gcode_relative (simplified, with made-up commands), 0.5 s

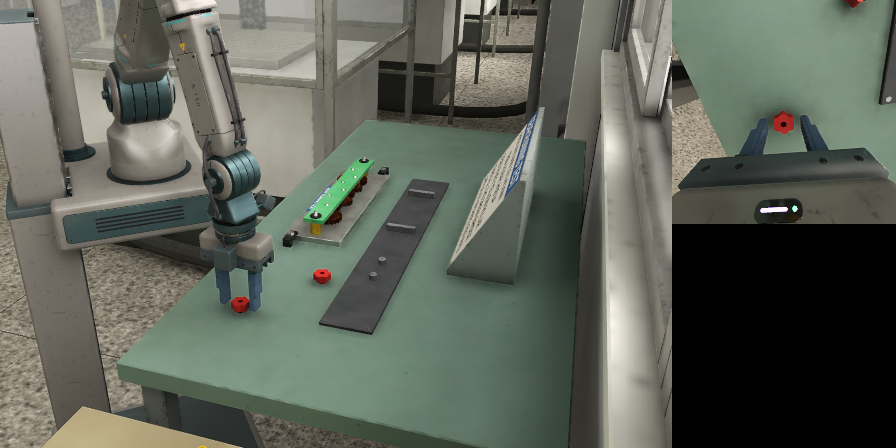R 142 -370 23, 0 1 -100, 70 -72 -1, 46. Base. Camera -75 -1343 632, 34 84 -43, 93 -37 0

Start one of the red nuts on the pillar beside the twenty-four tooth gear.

G91 G1 X-0.1 Y0.6 Z-4.2 A0.1 B0.0 C0.3 S6.5
